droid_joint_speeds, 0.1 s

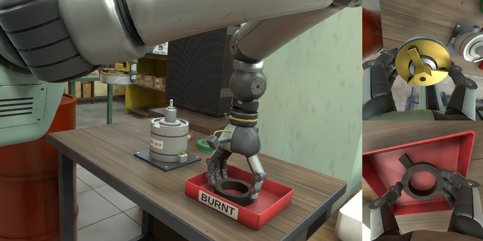R joints 121 54 -130 121 -69 8 69, 448 -299 33, 0 0 -100, 13 99 0, 84, tips 0 -51 145, 23 45 147, 0 50 146, -23 46 147. L joints 145 29 -129 112 -67 40 -101, 483 177 230, 1 1 -100, 8 -100 -1, 105, tips 0 63 145, 23 -55 147, 0 -60 147, -23 -56 147. Torso joints 608. Base. Camera -112 -590 330, 75 62 -24, 65 -76 7

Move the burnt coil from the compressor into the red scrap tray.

[-0.01, -0.01, 0.00, -0.03, 0.00, 0.01, -0.02, 0.45, 0.000, 0.000, 0.000, 0.000, 0.000, 0.000, 0.000, 0.000, 0.000, 0.000, 0.000, 0.000, 0.00, 0.00, 0.00, 0.00, 0.00, 0.00, 0.00, 0.28, 0.000, 0.000, 0.000, 0.000, 0.000, 0.000, 0.000, 0.000, 0.000, 0.000, 0.000, 0.000, 0.001, 0.000, 0.000, 0.00]
